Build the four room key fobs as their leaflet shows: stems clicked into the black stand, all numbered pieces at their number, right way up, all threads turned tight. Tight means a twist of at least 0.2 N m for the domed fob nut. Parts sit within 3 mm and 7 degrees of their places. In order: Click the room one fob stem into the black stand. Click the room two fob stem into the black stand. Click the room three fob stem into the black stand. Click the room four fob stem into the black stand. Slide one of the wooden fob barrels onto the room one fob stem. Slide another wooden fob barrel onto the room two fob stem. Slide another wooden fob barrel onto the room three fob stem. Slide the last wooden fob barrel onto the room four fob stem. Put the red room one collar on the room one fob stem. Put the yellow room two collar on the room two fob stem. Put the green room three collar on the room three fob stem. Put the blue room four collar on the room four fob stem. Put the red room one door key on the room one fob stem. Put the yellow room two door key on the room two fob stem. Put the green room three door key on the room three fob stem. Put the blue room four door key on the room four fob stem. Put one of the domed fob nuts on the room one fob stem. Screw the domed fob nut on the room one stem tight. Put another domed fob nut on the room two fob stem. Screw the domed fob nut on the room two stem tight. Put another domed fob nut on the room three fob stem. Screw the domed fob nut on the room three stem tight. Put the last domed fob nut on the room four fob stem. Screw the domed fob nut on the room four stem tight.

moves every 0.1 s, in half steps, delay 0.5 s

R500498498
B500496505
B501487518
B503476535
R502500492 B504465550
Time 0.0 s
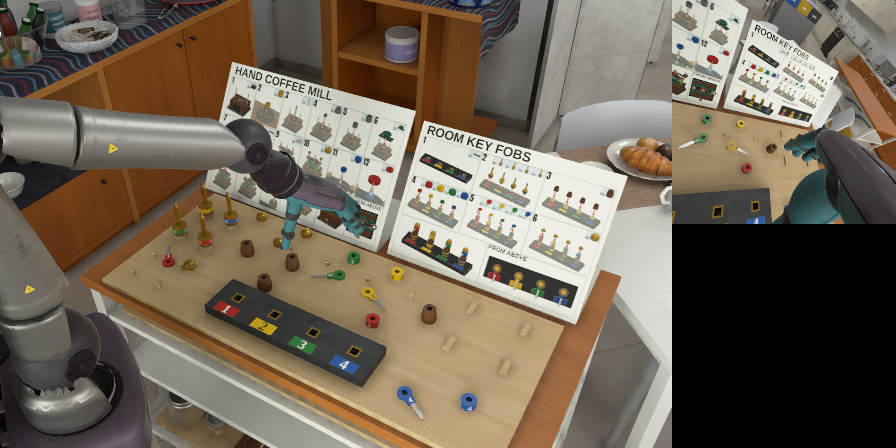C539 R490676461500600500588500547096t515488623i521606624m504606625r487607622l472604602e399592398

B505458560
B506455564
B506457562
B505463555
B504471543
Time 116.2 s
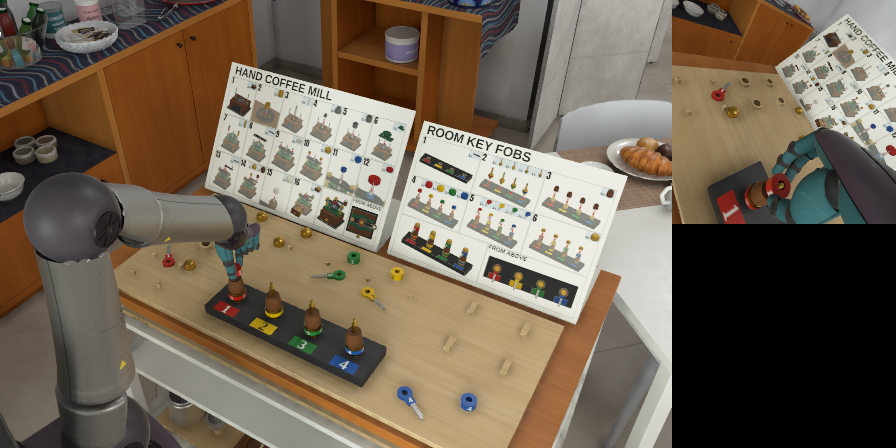C539 R448716484500600502495498600019t515528624i524561625m506563625r490542556l478542551e428614389

hold
hold
Rt500510498i499495499m500496499
Rt501500500i500499500m500499500
Rt500498500i500502500m500502500
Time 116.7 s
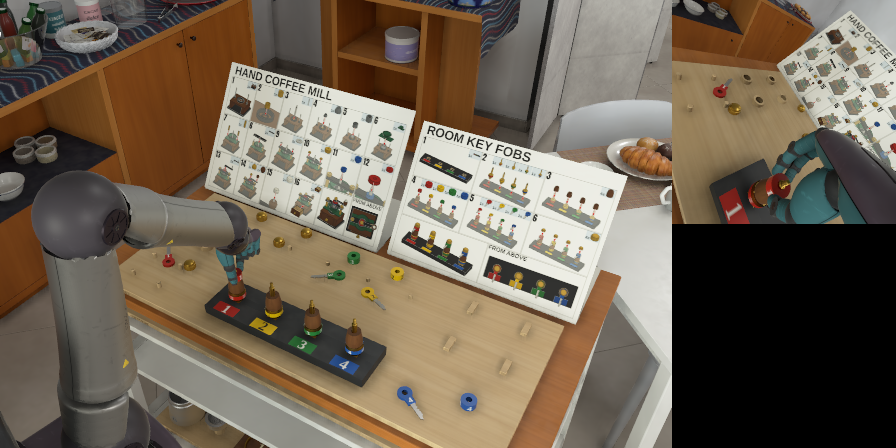C539 R448719484500600502495498600019t515528624i524561625m506563625r490542556l478542551e429614390

Rt500496500i500504500m500504500
Rt500491500i500513500m500512500r500499502l500499501
Rt500491500r500498506l501497503
Rt500496500i499508500m500507500r500499505l500499504
Rl501499503
Rr500500502l501499505
Rr500500502
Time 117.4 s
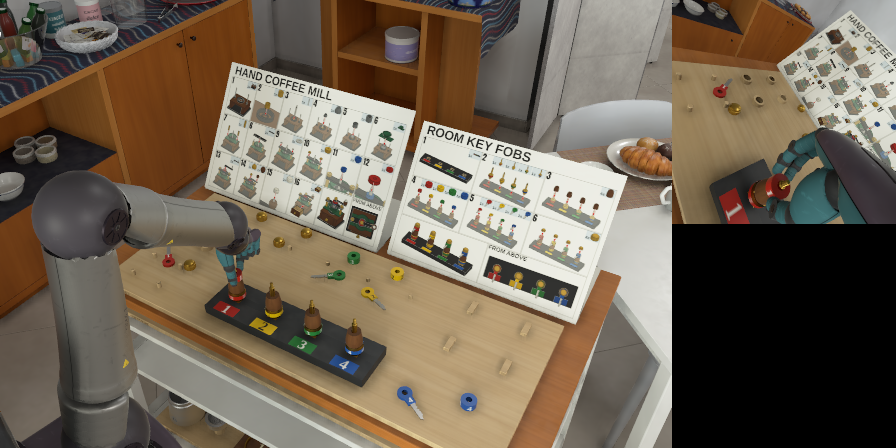C539 R448719484500600502495498600029t515523624i524567626m506568626r490542556l478542551e429614390

Rr500500502l500500504
R500498498r500500502l500500502
R500488498r500500502
R500474498r500500502
R508456498r500500502
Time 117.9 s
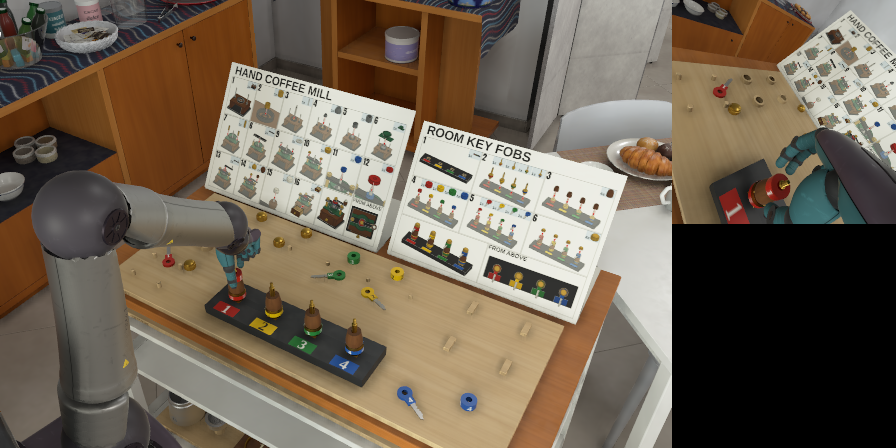C539 R448719484500600502495498600041t515519624i523575626m506575626r490541562l479539557e429614390

R522442503
R552444512
R587458522
R617480529500502502500
R631496534
R635510534500504500500
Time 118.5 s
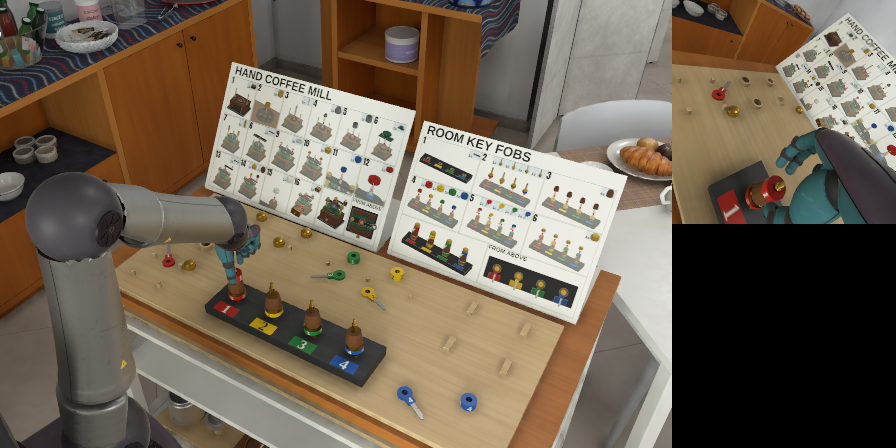C539 R448714484500600502495498600041t515519624i523575626m506575626r490541566l478539559e427613387

R633518534
R631524534500504498500
R631528532498504500500
R629534532498504500500
R629540532500504498500
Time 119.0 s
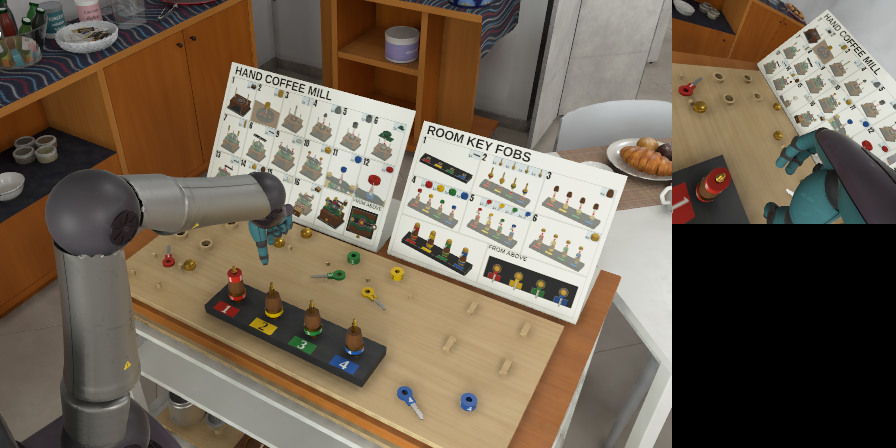C539 R469708490499600502496498600041t515519624i523575626m506575626r490541566l479539559e437616396

R627546532500504498500e578564558
R625550532500504498500
R617556529
R611562527
R589562520500502498500
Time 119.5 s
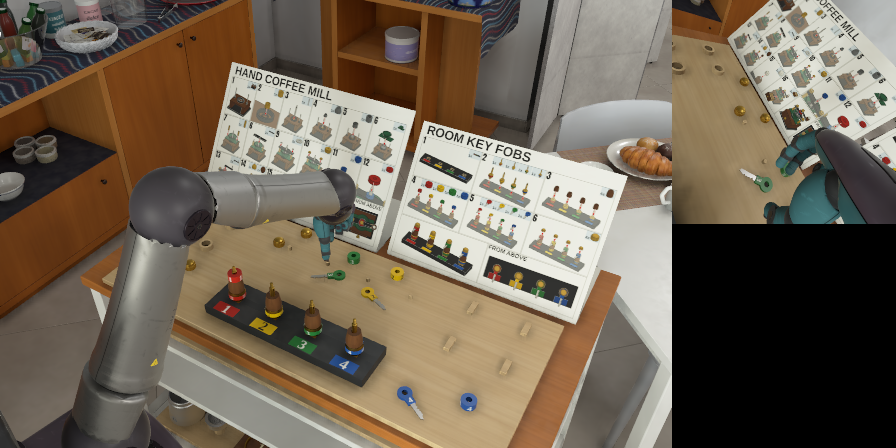C539 R497714498499600500498500600041t515519624i523575626m506575626r490541566l478539559e456626408

R555554512
R526536507
R508518502
R502506500502502500500
hold
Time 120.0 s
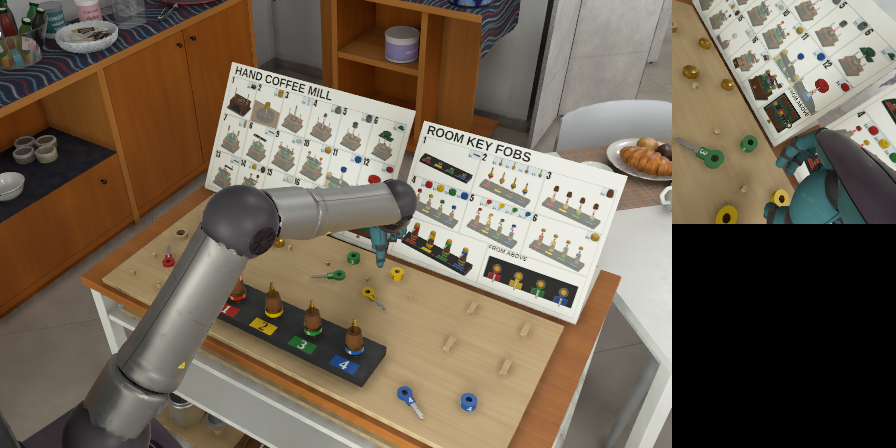C539 R524726505499600500500500600041t515519624i523575626m506575626r490541566l478539559e472642419

hold
R498508498
R498518498
R500526498
R500526498
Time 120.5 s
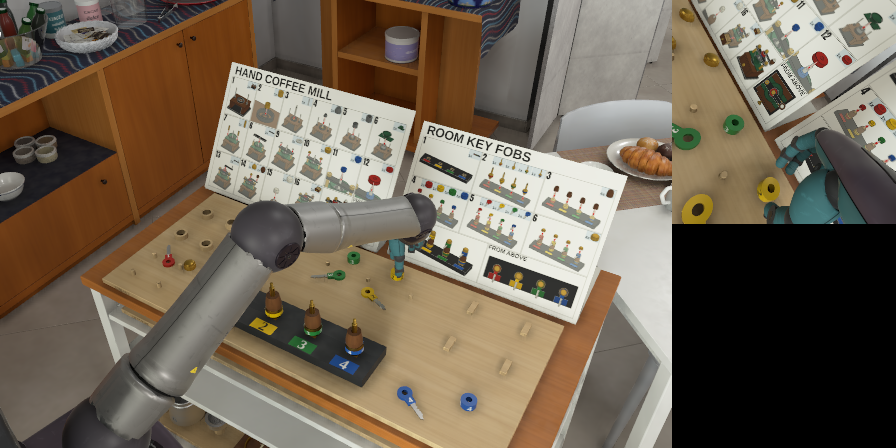C539 R529732507500600500501500600041t515519624i523575626m506575626r490541566l479539559e475646421

R500520498
R498516498
hold
hold
hold
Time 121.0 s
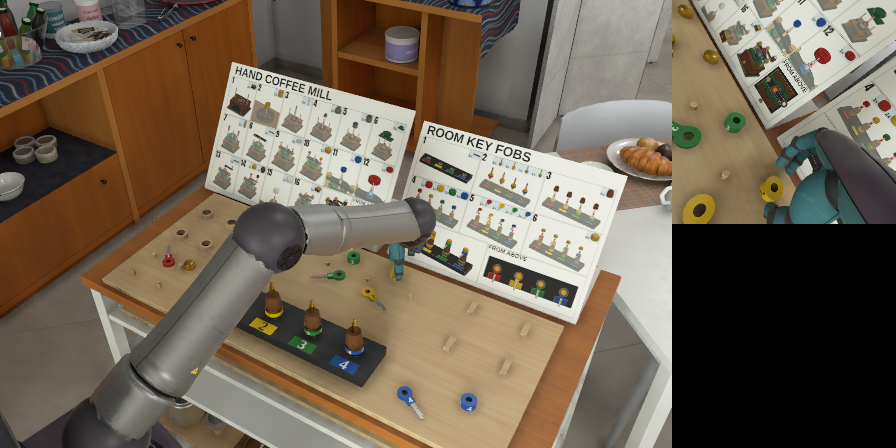C539 R529735507500600500502500600041t515519624i523575626m506575626r490541566l478539559e476648421

Rt500505500i500494500m500495500
hold
Rt500505500i500494500m500495500
Rt500504500i500493500m500495500
Rt500504500i500493500m500495500
R500500498t500504500i500493500m500495500
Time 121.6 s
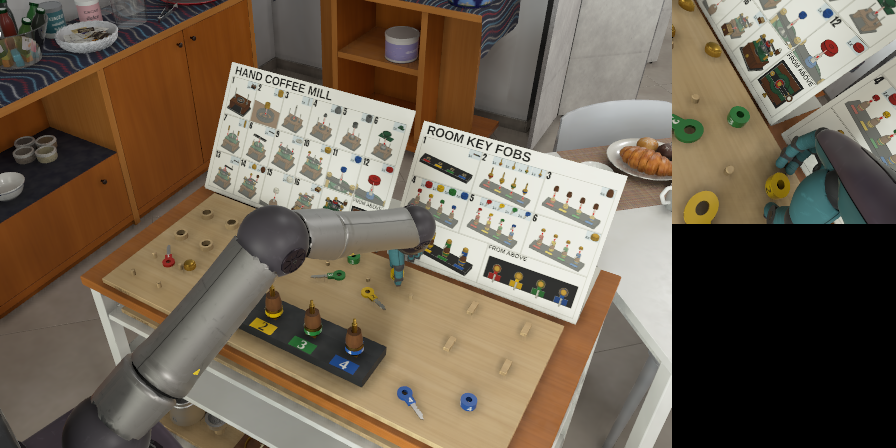C539 R529738507500600500502500600041t515519624i523575626m506575625r490541566l479539559e477649421

Rt500504500i500492499m500494500
Rt499500500i500492499m500495500
Rt500502500i500496499m500499500
Rt501510497i499495498m500497498r500500499l500501499
Rt502519495i498493498m500495497r500500497l501500497
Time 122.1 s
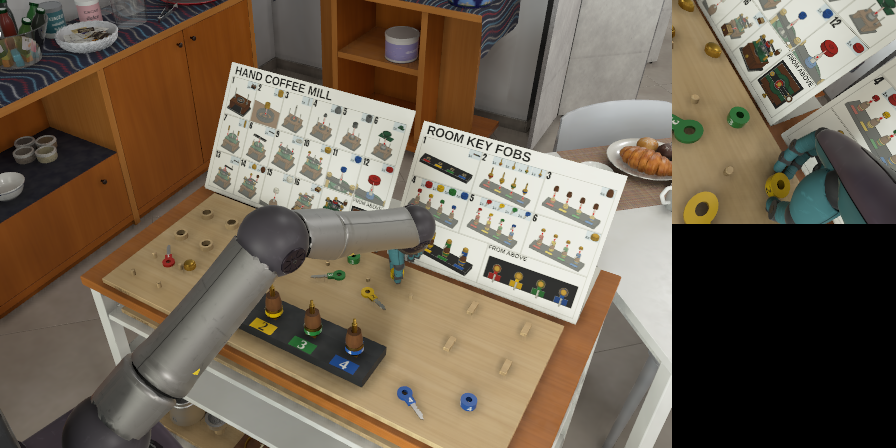C539 R529738507500600500502500600025t515526624i524566626m506566626r490541566l479539559e477649421

Rt502523493i498490497m500492496
R500498498t502520493i498489496m500491496r500500497l501501497
R500486498t502520494i498488496m500490496r500500497l501501497
R494468496t502517495i498489496m500491496
R477442487500498500500t502514496i498491497m500493497r500500497l500500498
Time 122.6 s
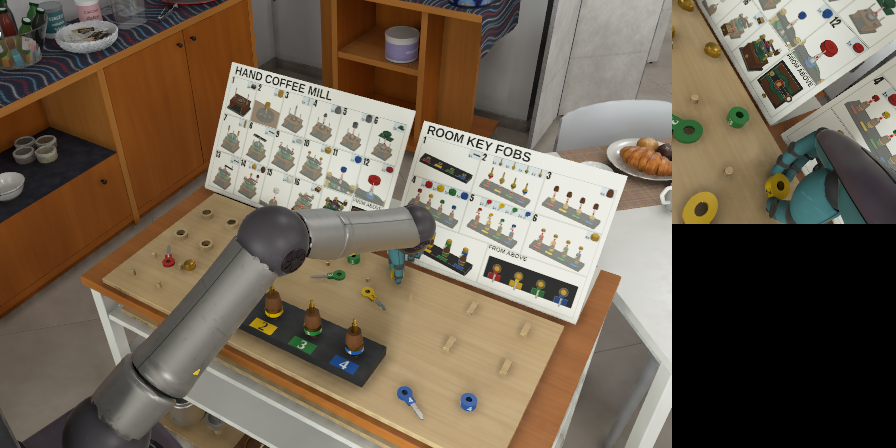C539 R529738507500600500502500600021t515527624i524562626m506563625r490541565l478539559e477649421

R453424474500496500500r500501497l500500498
R432414461500494500500i498492498l500500498
R416414452500492500500r500501497l500501498
R406422446500490500500t502517495i499491497m499492497
R400430444500488500500t502519495i498489497m499491497r500501498
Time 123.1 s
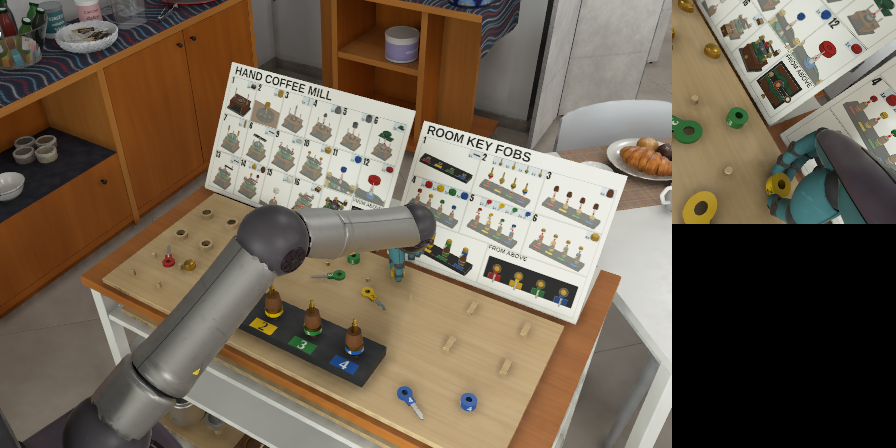C539 R528735506500600500502500600019t515528624i524562626m507563625r490541561l479540554e475646420

R397438441500486500500t503521493i498488496m499490496l500501499
R395444439500486500500i498489496r500501499
R391452439498486502500t503521494
R389460437498488502500
R387468435498488502500
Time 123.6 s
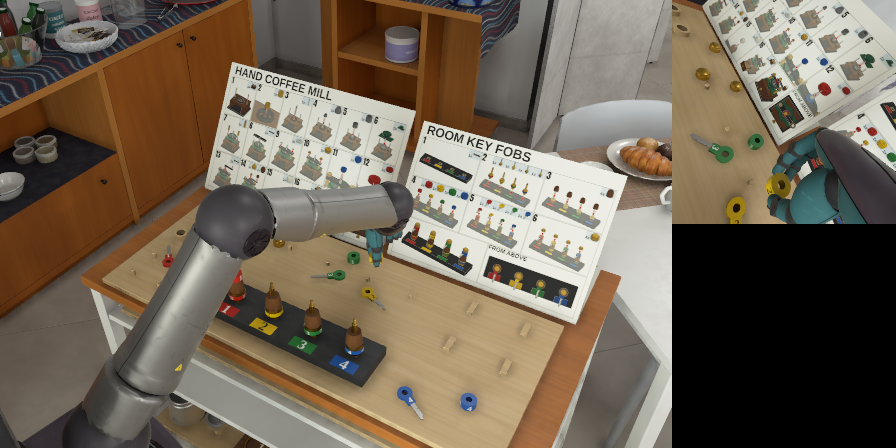C539 R513718498500600500496500600019t515528624i524562626m506563625r490542557l478541552e462629408

R385478435500488502500
R387490437500490502500
R397502441
R426516457500496500500
R459524474
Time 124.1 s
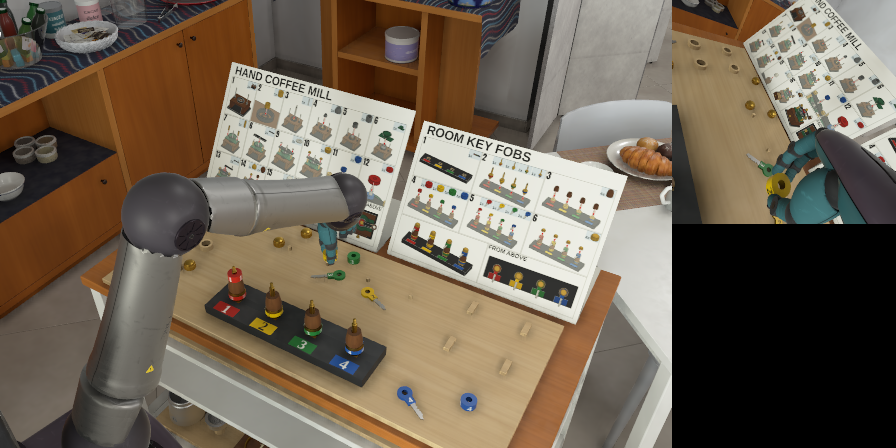C539 R489707485501600500487500599019t515528624i524562626m506563625r490543556l478542551e444617394

R484520489
Rt502515496i498492498m500493498
R498502498
hold
Rm500493497
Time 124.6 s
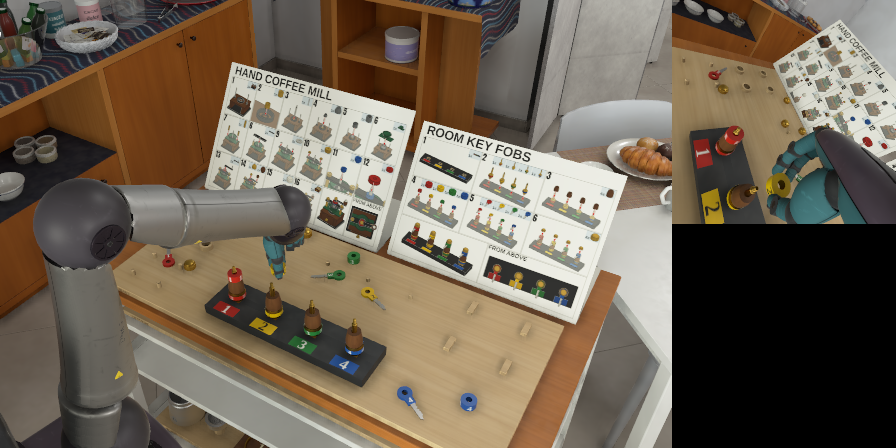C539 R468707473501600501481500598019t516529624i524562626m506563625r490543556l478542551e429613385

hold
R500504498
R500512496500500502500
R500518496
R500520496
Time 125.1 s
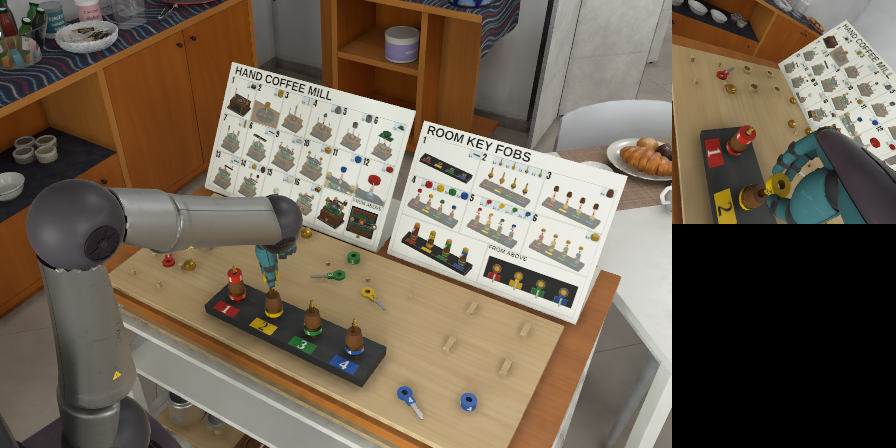C539 R467709473500600500481500598019t516528624i524562626m506563626r490543556l478542551e430613385

R500518496502500500500
R498516498
R500514498
R500514498
R500510498
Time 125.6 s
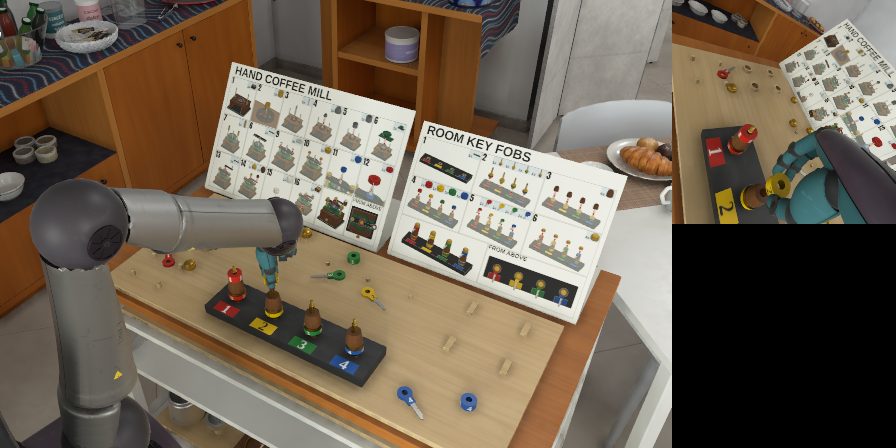C539 R467711472499600500481500598019t516528624i524562626m506563625r490543556l478542551e431614386

hold
hold
hold
R498508498
R498514498
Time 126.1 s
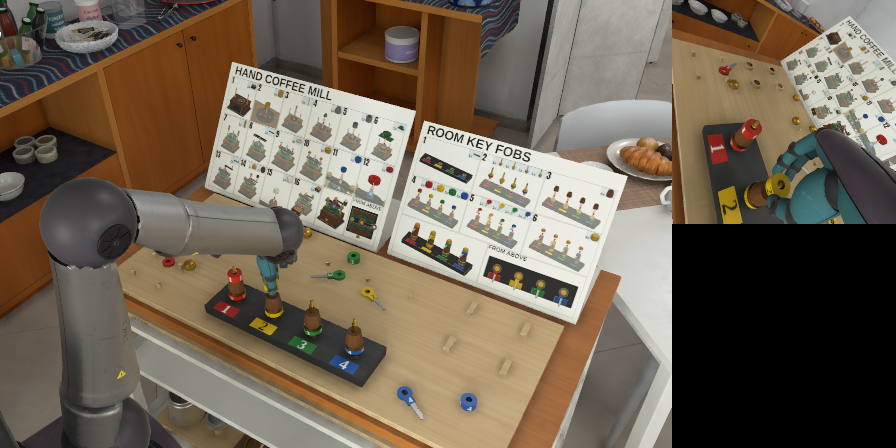C539 R467715472500600501481499598019t516528624i524562626m506563625r490543556l478542551e433614387

R500518498
R500514498
R500510498
hold
hold
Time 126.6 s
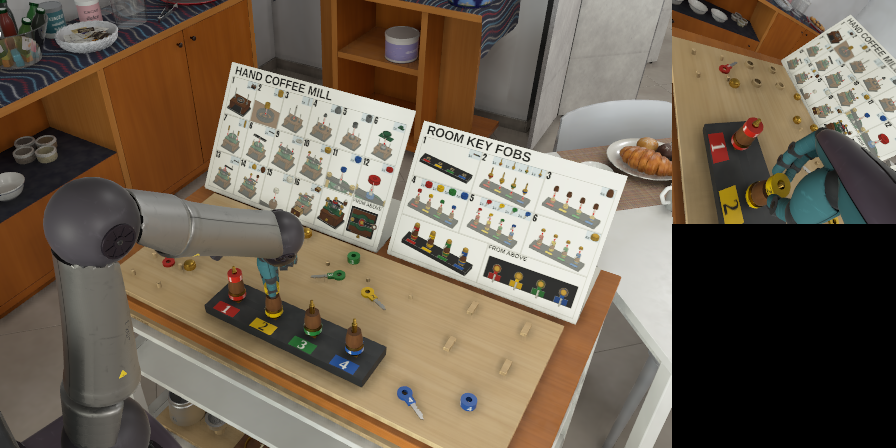C539 R467717472499600501481499598019t516528624i524562626m506563625r490543556l478542551e434614388

Rt501516495
Rt501518495i498490497m500492497
Rt502520493i498489496m500491496
Rt501510497i499494498m500495498
Rt501500500i501500500m499500500
Rt500498500i500503500m500502500
Rt500496500i500505500m500504500
Rt500490500i500513500m500511500r500499502l500499501
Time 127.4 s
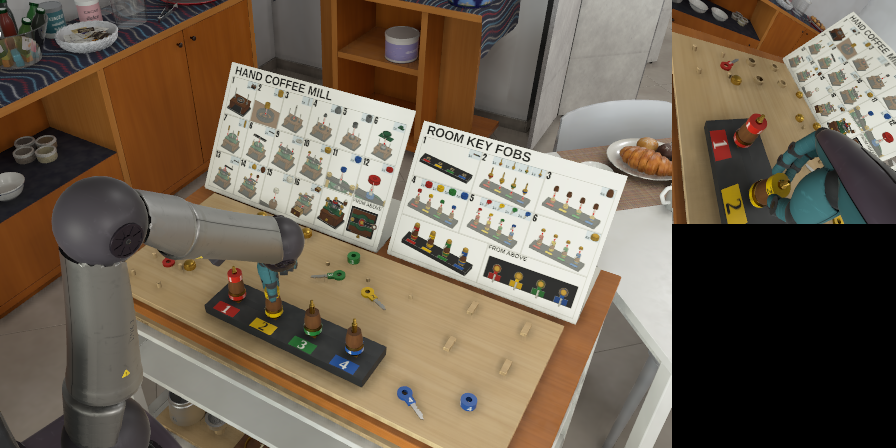C539 R467719472499600501481499598019t515528624i524562626m506563625r490543556l478542551e435615388

R500498498t500490500i499512500m500511500r500497503l501497503
Rt500495500i499507500m500507500r500498506l501498505
Rr500499504
Rt500502500r500500503l500500502
Rr500500502l500501503
Rr500500502
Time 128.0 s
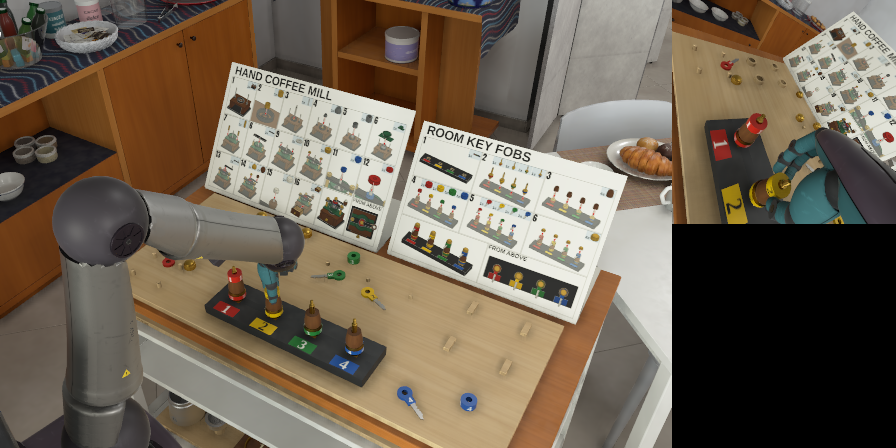C539 R467719472499600501481499598035t516521624i524571626m506570625r490542557l478541551e435615388

Rr500500502l500500503
R500490498r500500502
R500478498r500500502
R502460500
R506444504r500500501
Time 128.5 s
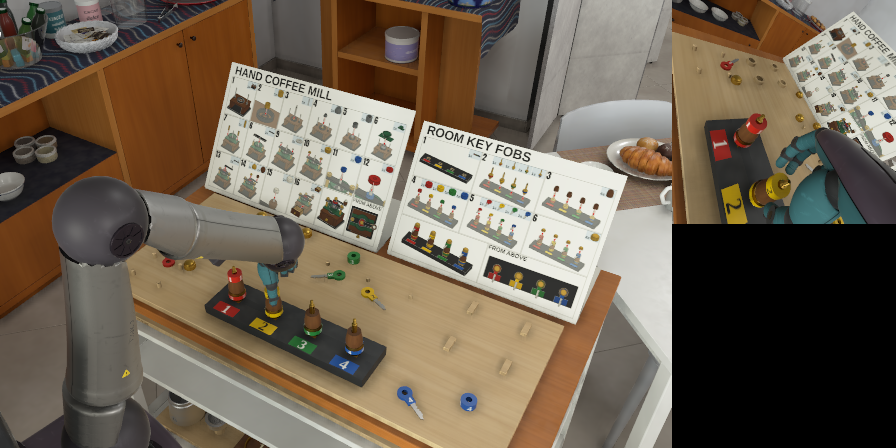C539 R467719472499600501481499598041t516519624i523575626m506575625r490540563l479540557e435615388

R521444525500502500500
R544458552500504500500
R565482577500508500500
R578502590500510500500e571526569
R580516594500514500500
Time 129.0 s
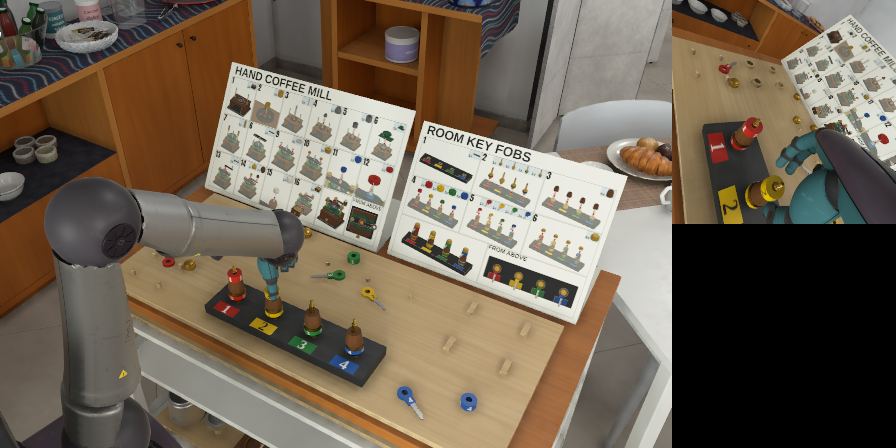C539 R467713473500600501481499598041t516519624i523575626m506575625r490540565l478539559e432614387

R578526594500514500500
R576534591500516500500
R574542589500516498500
R572550587500516498500
R570558585500514498500
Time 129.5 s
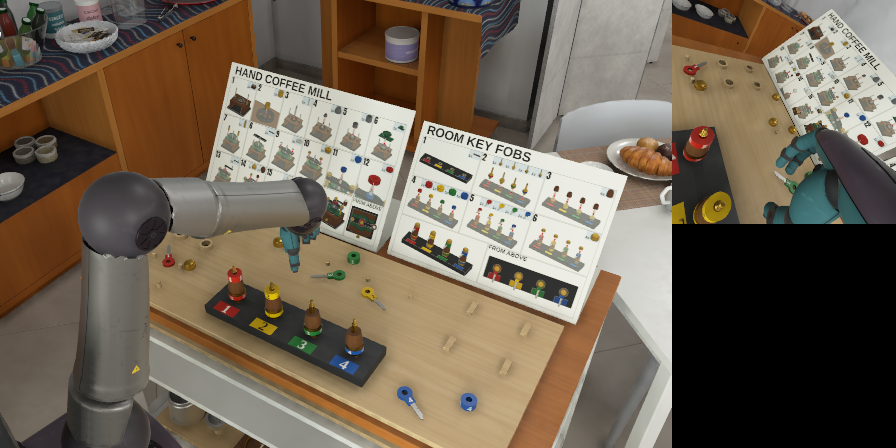C539 R480709488499600501486499599041t516519624i523575626m506575625r490540566l478539559e443618397

R567564579500514498500
R561568571502510498500
R548562554502508498500
R531552531
R513534513
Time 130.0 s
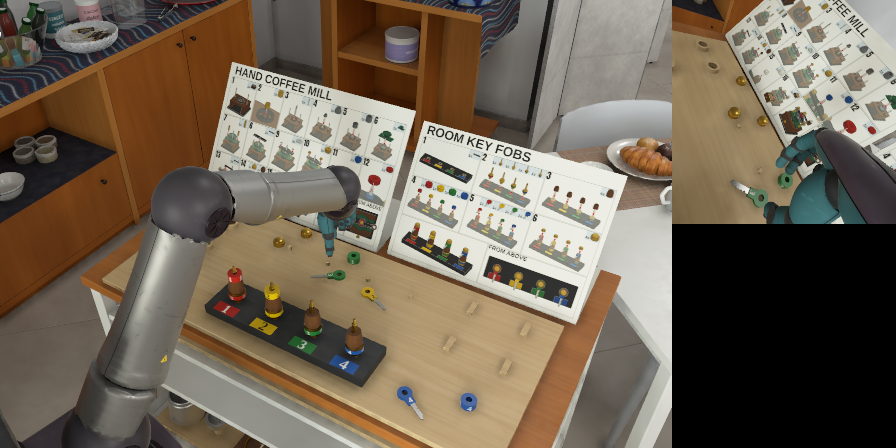C539 R496719508499600499498501600041t516519624i523575626m506575625r490540566l478539559e456629415

R504518502
hold
hold
hold
hold
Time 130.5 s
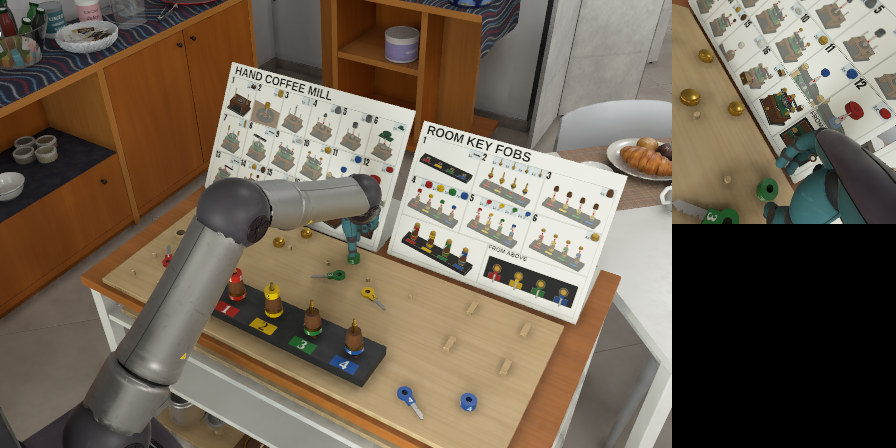C539 R506732519500600499503501600041t516519624i523575626m506575625r490540566l478539559e464641426

R498508498
R498518498
R500524498
R500524498
R500520498
R500516498
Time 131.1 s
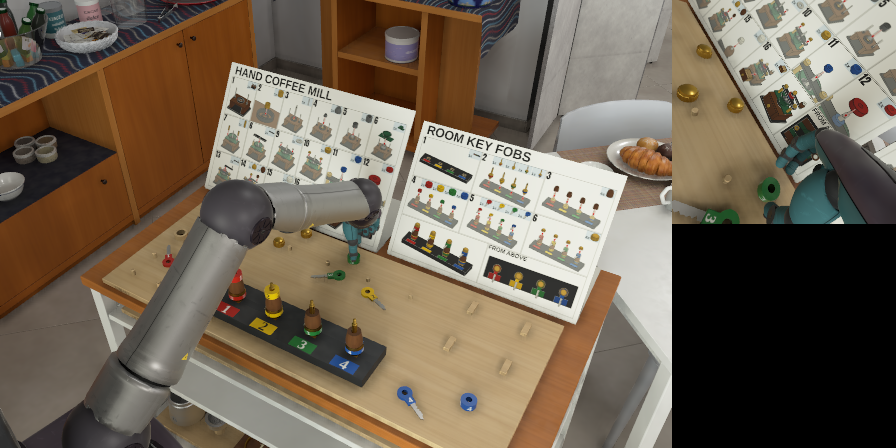C539 R506733520500600500503500600041t516519624i523575626m506575625r490540566l478539559e464641426

hold
hold
Ri500500499
hold
hold
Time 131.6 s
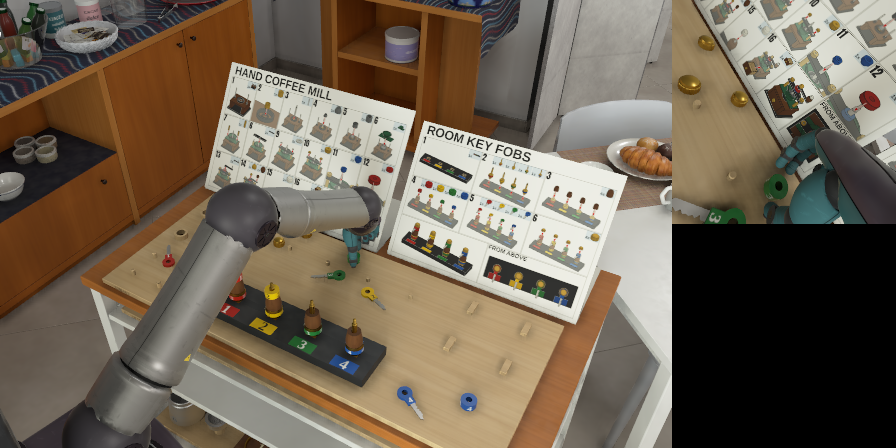C539 R506738520500600500503500600041t516519624i523575626m506575625r490540566l478539559e466643427

hold
Rt499505500i500496500m500495500
hold
Rm500495500
Rt500504500i500496500m500495500
Rt500504500m500495500
Rt500504500i500496501m500495500
Rt500505500i500496501m500495500
Rt500505500i500496500m500495500
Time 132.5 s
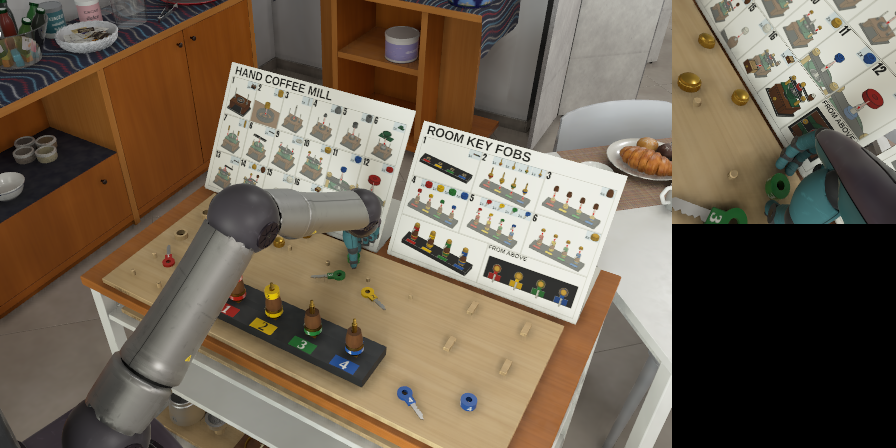C539 R506738520500600500503500600033t515523624i523571625m506571625r490540566l478539559e466644427

Rt500505500i500493500m500495500
Rt500500499i500493499m500500499
Rt500505498i500497499m500497498
Rt501514496i499495498m500494497r500501498l501500499
Rt502522494i499492497m500491497r500500497l501500497
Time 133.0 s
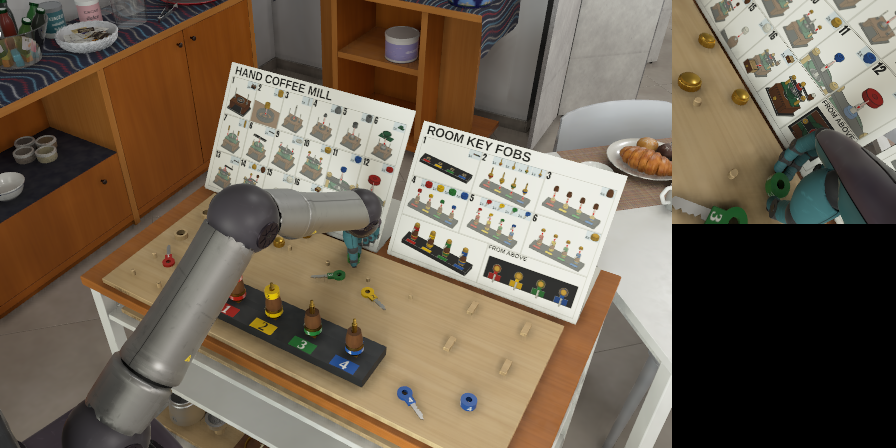C539 R506738520500600500503500600023t515528625i523567626m506565626r490540566l478539559e466644427

Rt503522494i498490497m500491497
R498492496r500500497
R498476496t502519494m499490496r500500497l500500498
R495452484l500500498
R488428461500504500500r500500497l500501498
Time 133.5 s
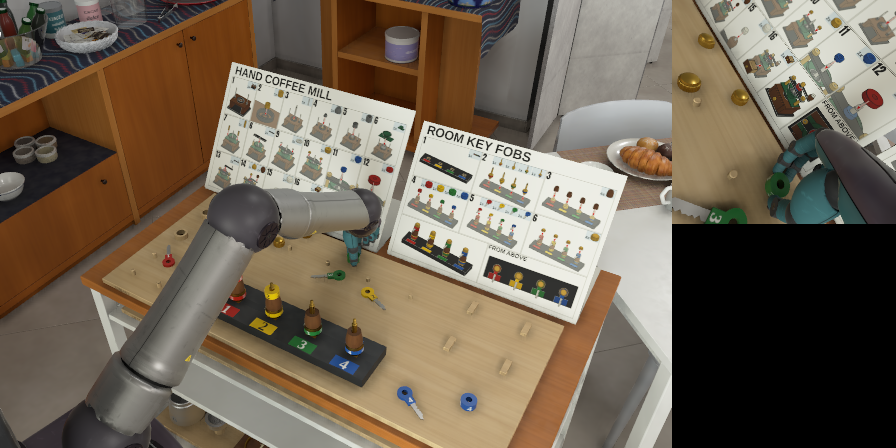C539 R506738520500600500503500600020t515529624i524564626m506563625r490540565l479539559e466644427

R479412433500508500500
R472406413500512500500r500501497l500501498
R466412398500516500500
R465420392500518500500
R463430384500520502500i499489496r499501499l500501498
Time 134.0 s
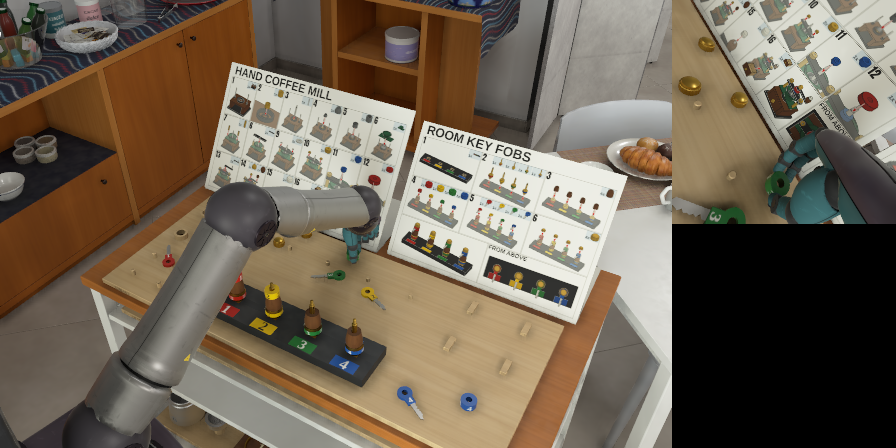C539 R505734518500600500503500600018t515530624i523565626m506562625r491540560l479540555e464639424

R461438380500520502500
R460450374498520502500
R458460372498518500500r500501499
R458472372498518500500
R458486374500514500500
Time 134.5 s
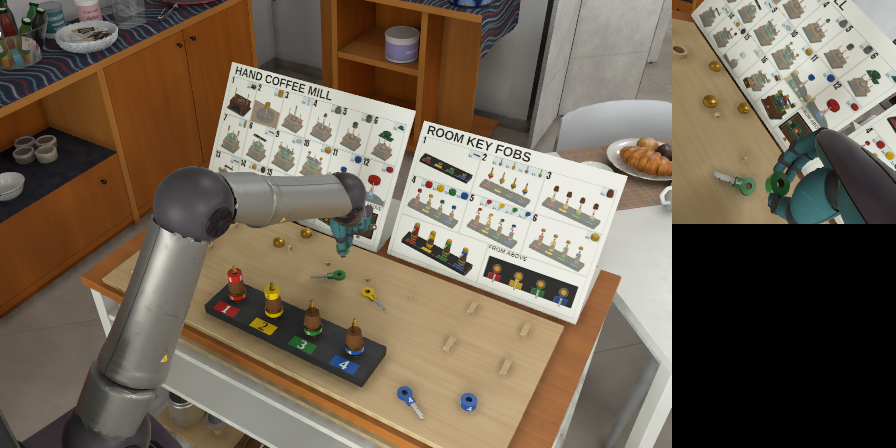C539 R499715499501600500514499599018t515530624i523565626m506562625r491541557l479541552e449622406

R467504396500510502500
R477520431
R490524464
hold
R500506494498500500500
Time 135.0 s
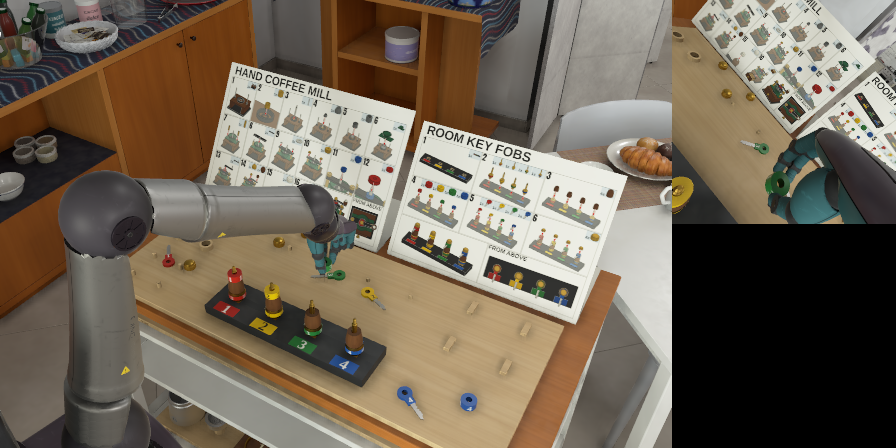C539 R490706472501600500528500596018t515530624i524565625m506562625r490542556l478542551e429614387

hold
hold
hold
R500508498502496500500
R500516496502494498500
